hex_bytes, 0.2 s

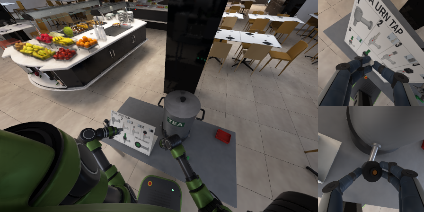R 80 825 296, 29 89 35, 95 -32 3, 38, tips 0 -28 145, 12 27 146, -12 26 146. L -297 713 334, 2 90 43, 94 -16 30, 0, tips 0 10 145, 12 -9 147, -12 -4 145. Base. Camera 991, 0 78 63, 100 0 0

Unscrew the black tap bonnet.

7FD8078029CD9CD306D1A8007FB80F800800800800800800800800800800800800FFF800800800800800800800800800800800800
